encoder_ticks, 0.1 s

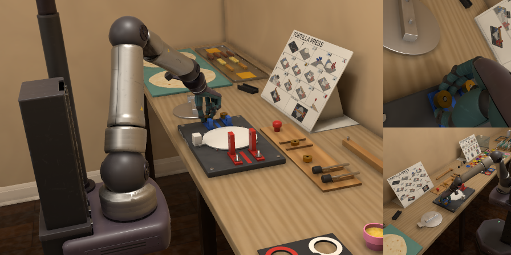R joints -69 33 -18 90 1 23 15, 408 485 45, 0 -1 -100, 76 65 -1, 26, tips 15 26 124, 24 67 125, 7 67 125, -10 40 65, -22 39 59. Torso joints 582. Base. Camera -15 -1067 682, 21 90 -39, 96 -26 -7
1267,2419,1844,3068,2055,2314,2220,26,15,26,124,24,67,125,7,67,125,-10,40,65,-22,39,59,582,0,0,2048

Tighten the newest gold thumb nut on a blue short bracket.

1317,2411,1899,3070,2071,2303,2151,20,15,29,124,23,64,125,7,64,125,-10,40,66,-21,39,59,582,0,0,2048
